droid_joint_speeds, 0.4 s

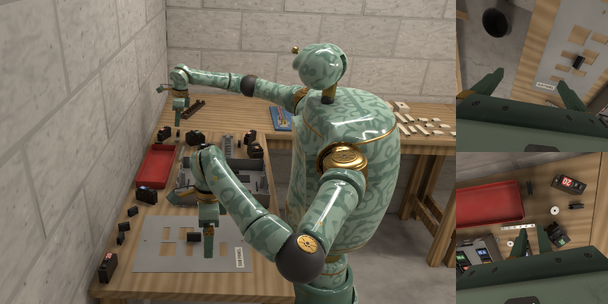R joints 89 56 -70 69 -138 115 149, 574 -457 991, 9 1 -100, 6 -100 -1, 21. L joints 85 65 -65 122 140 -131 109, 411 298 1016, 0 0 -100, 9 -100 0, 110. Torso joints 299. Base. Camera 387 1053 1661, -2 -88 -47, -100 0 4

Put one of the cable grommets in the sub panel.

[0.07, -0.61, 0.11, -1.11, -0.03, -0.46, -0.17, 0.81, 0.21, -0.79, -0.20, -0.77, -0.12, -0.07, 0.50, 0.00, 0.004, 0.000, 0.000, 0.000]
